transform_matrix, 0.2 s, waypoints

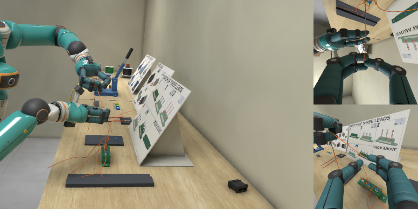R 456 -30 171, 77 62 -15, 61 -78 -12, 11, tips 0 -14 145, 12 13 147, -12 13 147. L 445 15 244, 37 -81 -45, 91 41 1, 0, tips 0 5 129, 12 -2 130, -12 -2 130. Base. Camera 421 -1020 435, 21 95 -22, 98 -19 9
right matrix: 0.195 0.612 0.766 0.456 -0.003 -0.781 0.625 -0.030 0.981 -0.124 -0.151 0.171; gripper: 0.011; thumb: 0.000 -0.014 0.145; index: 0.012 0.013 0.147; middle: -0.012 0.013 0.147
left matrix: -0.180 0.911 0.370 0.445 0.414 0.412 -0.812 0.015 -0.893 0.007 -0.451 0.244; gripper: 0.000; thumb: 0.000 0.005 0.129; index: 0.012 -0.002 0.130; middle: -0.012 -0.002 0.130
base: 0.000 0.000 0.000

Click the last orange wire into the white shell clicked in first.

right matrix: 0.197 0.604 0.772 0.453 -0.007 -0.787 0.617 -0.033 0.980 -0.127 -0.151 0.172; thumb: 0.000 -0.015 0.145; index: 0.012 0.014 0.147
left matrix: -0.180 0.911 0.370 0.445 0.414 0.412 -0.812 0.015 -0.892 0.007 -0.451 0.244; thumb: 0.000 0.002 0.127; index: 0.012 0.001 0.128; middle: -0.012 0.001 0.128
